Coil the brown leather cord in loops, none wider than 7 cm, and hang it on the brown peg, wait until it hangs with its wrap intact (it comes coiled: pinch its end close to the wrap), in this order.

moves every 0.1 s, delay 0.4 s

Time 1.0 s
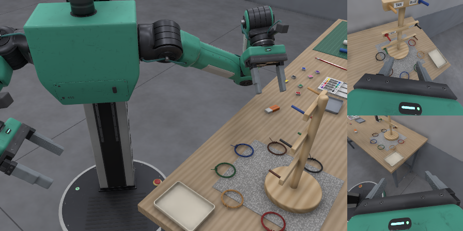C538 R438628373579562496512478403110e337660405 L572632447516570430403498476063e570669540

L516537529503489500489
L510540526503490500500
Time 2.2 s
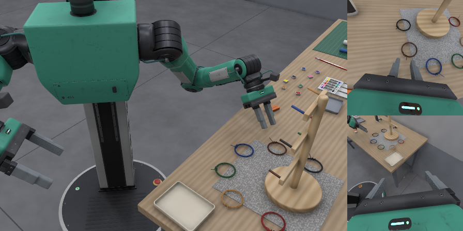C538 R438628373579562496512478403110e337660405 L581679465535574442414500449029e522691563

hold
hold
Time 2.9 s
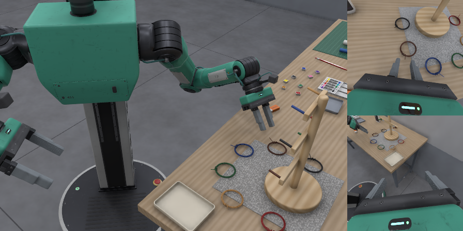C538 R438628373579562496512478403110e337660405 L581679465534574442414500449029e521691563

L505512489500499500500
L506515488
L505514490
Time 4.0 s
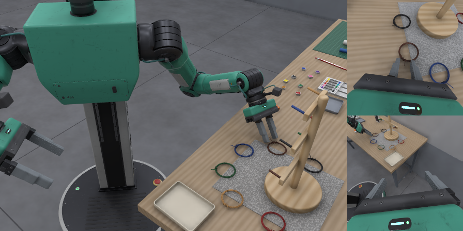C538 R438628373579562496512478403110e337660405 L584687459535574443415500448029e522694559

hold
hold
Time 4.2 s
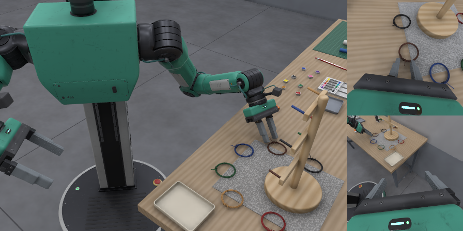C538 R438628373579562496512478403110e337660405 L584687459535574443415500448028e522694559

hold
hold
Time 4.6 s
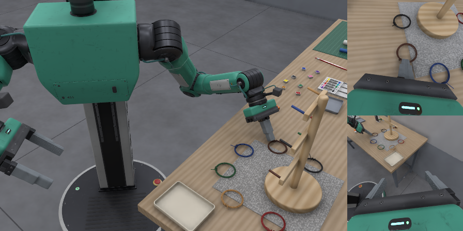C538 R438628373579562496512478403110e337660405 L584687459535574443415500448000e522694559

hold
L501489501
L503478501
L504470500
L504464499
L502461498502499501500
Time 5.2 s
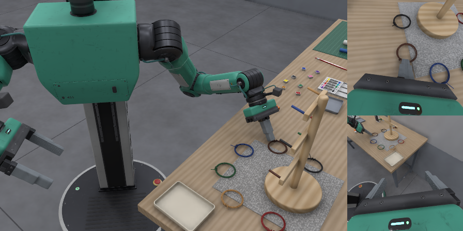C538 R438628373579562496512478403110e337660405 L585686459535574443415500448000e523693558

L500458496503498502500
L498458492503497502500
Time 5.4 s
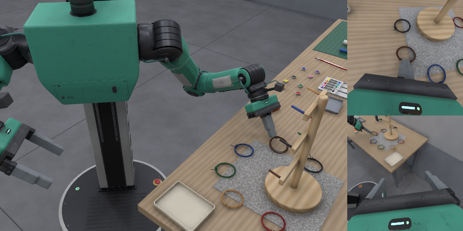C538 R438628373579562496512478403110e337660405 L586679459535574443415500448000e529692558

L496459490503495502500e554466485
L492462487504493503500e556450492
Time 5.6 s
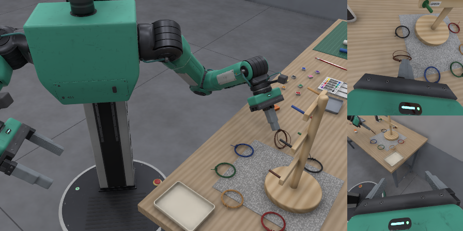C538 R438628373579562496512478403110e337660405 L586671459535575444415500448000e537689555

L489464483504491503500e557439491
L485468479503490503500e552435485
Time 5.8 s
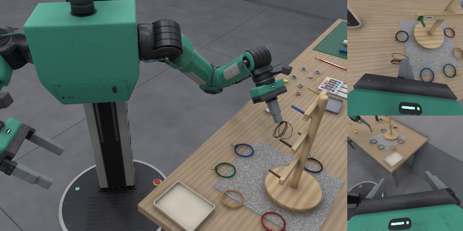C538 R438628373579562496512478403110e337660405 L586664458534577446416500446000e543686554

L482472475503489503500e548440473
L480477472502487503500e542447461
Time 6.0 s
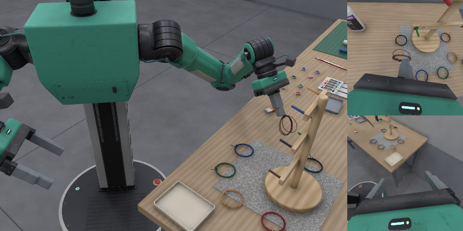C538 R438628373578562496512478403110e337660405 L584654454535579450419500441000e560674549

L478483470501486502500e536451456
L477490470499486500500e528452456
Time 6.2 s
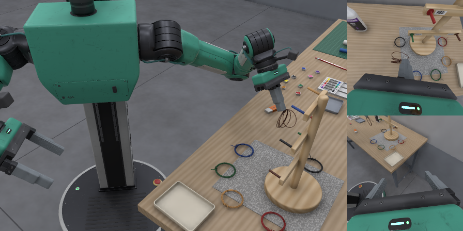C538 R438628373578562496512478403110e337660405 L581647449537581455424499436000e572660547

L475496470497485499500e523451457
L474504471496485497500e518452456
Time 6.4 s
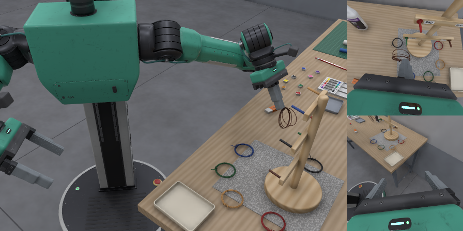C538 R438628373578562496512478403110e337660405 L577642443539583461430499428000e581648538

L474509472495486495500
L475513473495486494500
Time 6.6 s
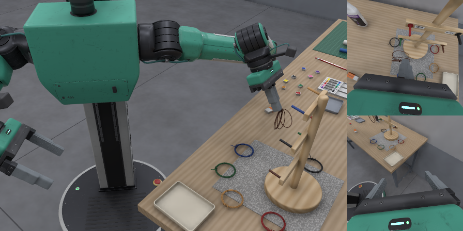C538 R438628373578562496512478403110e337660405 L572640436543583465438499421000e588638528

L475516474495487494500
L475516474495489493500e495443437
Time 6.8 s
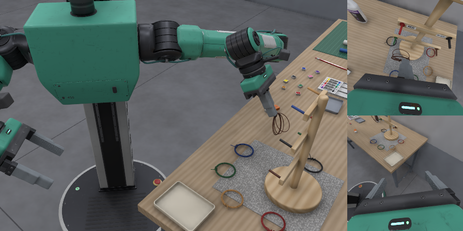C538 R438628373578562496512478403110e337660405 L568641431546582467445498416000e590632524

L476514475495490494500e486442435
L478509477496493495500e479445441
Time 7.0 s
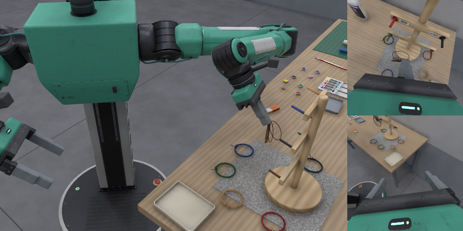C538 R438628373578562496512478403110e337660405 L561644424555578470457497410000e593615508

L481506479498496497500e476454450
L491501483499498499500e481467470
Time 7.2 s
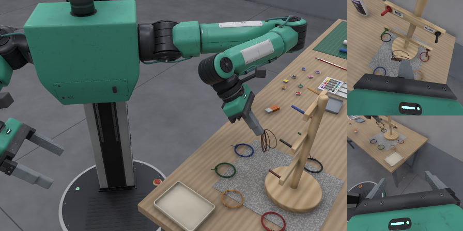C538 R438628373578562496512478403110e337660405 L556649418562574473464495407000e592603493

L499499487e488478486
L502499493499500500500e493489494
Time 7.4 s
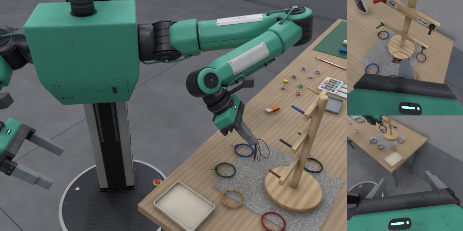C538 R438628373578562496512478403110e337660405 L551651412566571475470494405000e588591480

hold
L499498501
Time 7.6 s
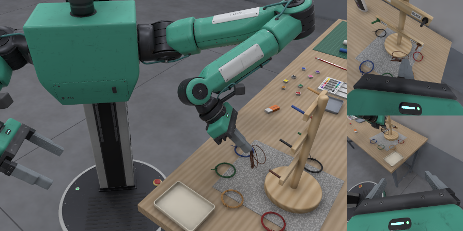C538 R438628373579562496512478403110e337660405 L549652408568570476472494404000e583583473

hold
hold
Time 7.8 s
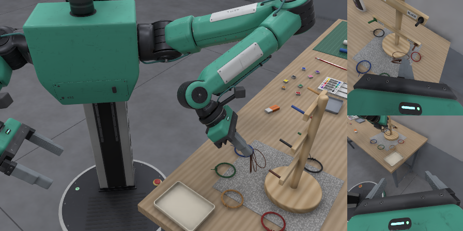C538 R438628373579562496512478403110e337660405 L549652406568569475472493404000e582580472

hold
hold
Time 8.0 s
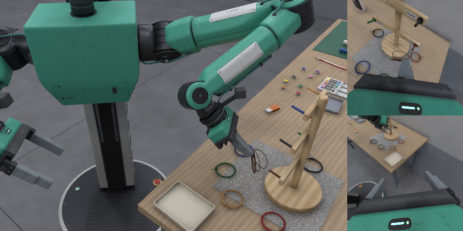C538 R438628373578562496512478403110e337660405 L549652406568569475472493404000e582580472

hold
hold
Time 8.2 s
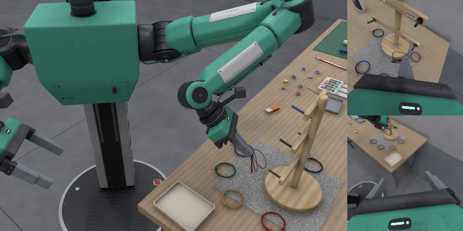C538 R438628373579562496512478403110e337660405 L549652406568569475472493404000e582580472

hold
hold
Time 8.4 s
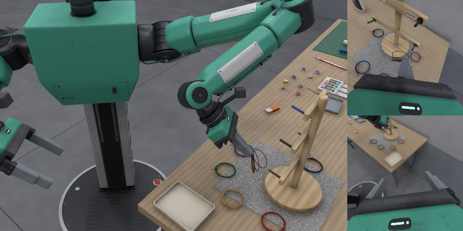C538 R438628373579562496512478403110e337660405 L549652406568569475472493404000e582580472

hold
hold
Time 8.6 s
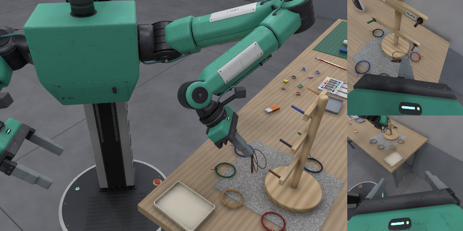C538 R438628373579562496512478403110e337660405 L549652406568569475472493404000e582580472

hold
hold
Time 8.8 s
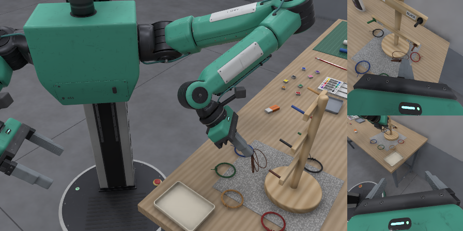C538 R438628373579562496512478403110e337660405 L549652406568569475472493404000e582580472

hold
hold
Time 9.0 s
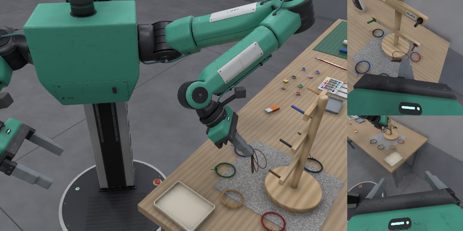C538 R438628373579562496512478403110e337660405 L549652406568569475472493404000e582580472

hold
hold
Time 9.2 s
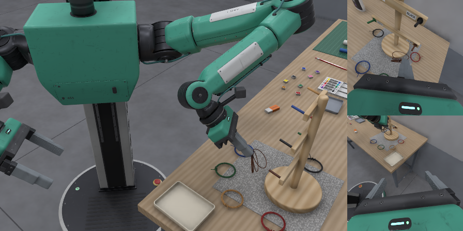C538 R438628373579562496512478403110e337660405 L549652406568569475472493404000e582580472

L504499495500503500500
L510498489500506500500
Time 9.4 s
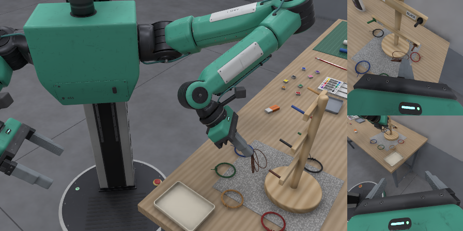C538 R438628373579562496512478403110e337660405 L549652406568569475472493404000e582580472

L513498485500510500500
L514498483500512500500
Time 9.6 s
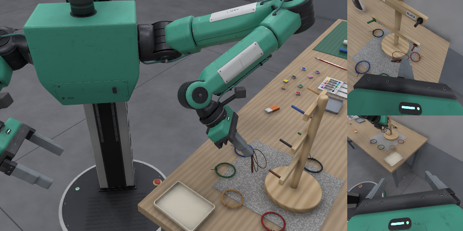C538 R438628373579562496512478403110e337660405 L549652406568569475472493404000e582580472

L515499484500509500500
L514499485
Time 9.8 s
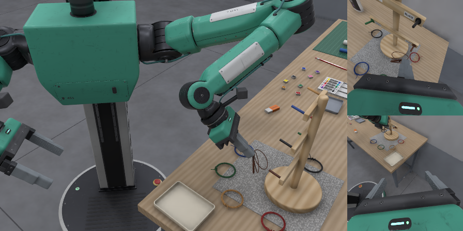C538 R438628373579562496512478403110e337660405 L551652403566569472468493406000e583581474

L512500487
L510502490500501500500
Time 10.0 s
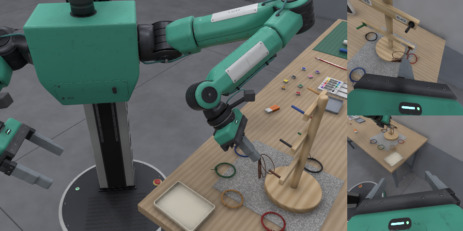C538 R438628373579562496512478403110e337660405 L555652399564570467459494409000e585584478

L508503494
L505503497
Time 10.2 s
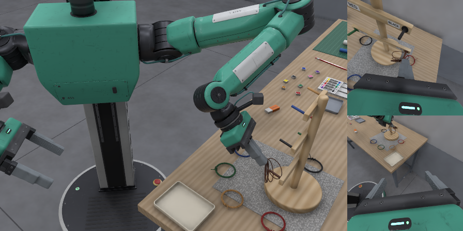C538 R438628373578562496512478403110e337660405 L558652396562570464456493410000e586585479

L501502499
L499500500499500499500
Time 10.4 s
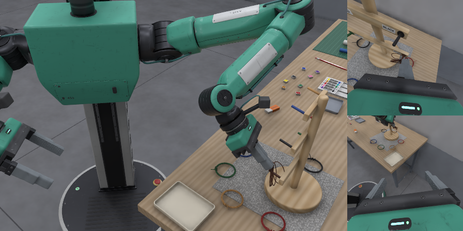C538 R438628373579562496512478403110e337660405 L560653393562570464456494411000e586585479

hold
hold
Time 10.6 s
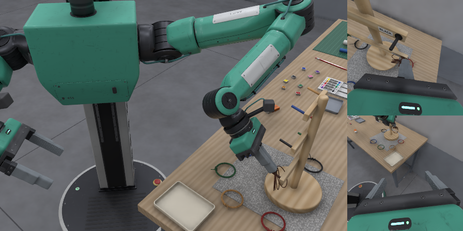C538 R438628373578562496512478403110e337660405 L562654392562570464455494411000e586586479

hold
hold
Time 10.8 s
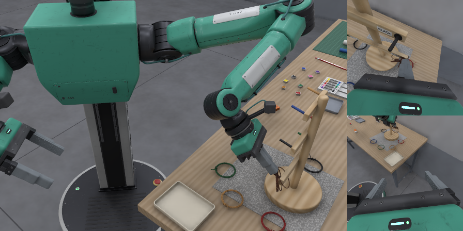C538 R438628373578562496512478403110e337660405 L562654392562569464455493411000e586586479

hold
hold
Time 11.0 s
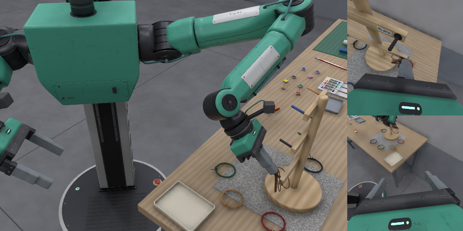C538 R438628373579562496512478403110e337660405 L562654392562569464455493411000e586586479

hold
hold
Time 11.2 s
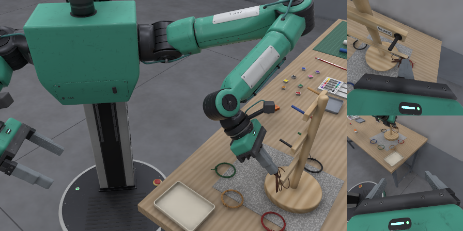C538 R438628373579562496512478403110e337660405 L562654392562569464455493411000e586586479

hold
L499498501
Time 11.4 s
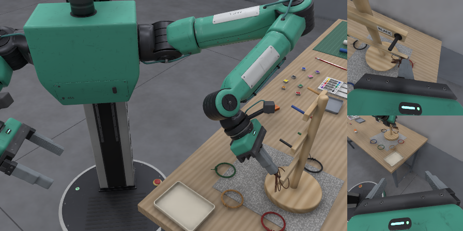C538 R438628373579562496512478403110e337660405 L562654392562569464455493411000e586586479

hold
L499498501500500500538
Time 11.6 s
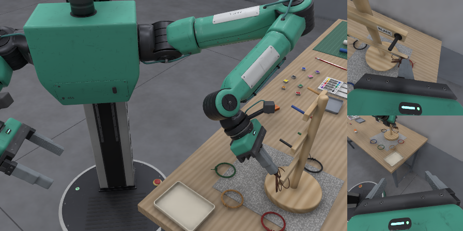C538 R438628373579562496512478403110e337660405 L562654392562569464455493411000e586586479

hold
hold
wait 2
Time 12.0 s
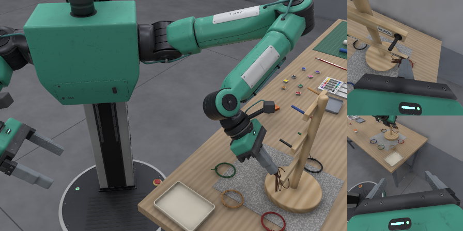C538 R438628373579562496512478403110e337660405 L562654392562569464455493411000e586586479

hold
L495495503
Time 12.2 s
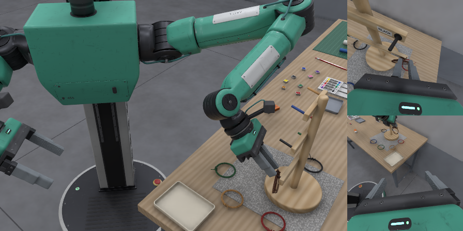C538 R438628373579562496512478403110e337660405 L562654392562569464455493411038e586586479

L487487508
L479479512500501500500
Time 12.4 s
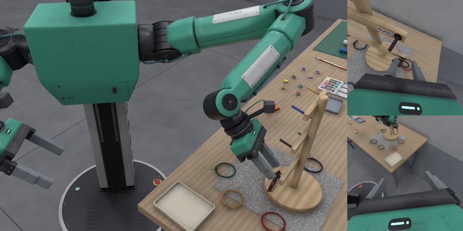C538 R438628373579562496512478403110e337660405 L562654392562569464455493411038e586586479

L471475515501503500500
L465474516501507501536e496489500
